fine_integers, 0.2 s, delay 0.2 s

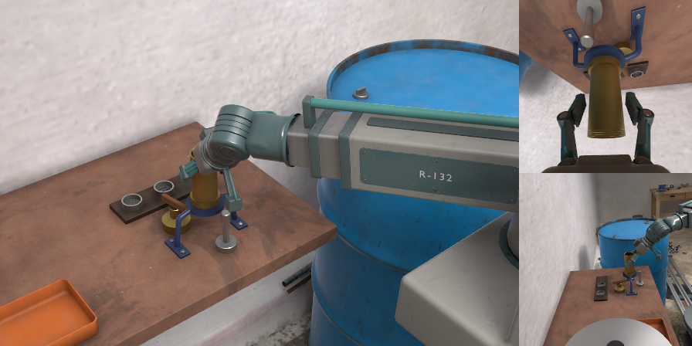R 637 214 155, 64 -14 -76, 21 98 0, 65. Camera -279 803 929, 64 -50 -58, -61 -79 1
63710,21380,15511,2587,24168,-994,6528

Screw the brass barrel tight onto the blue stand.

63701,21356,16464,3013,27342,-590,6526
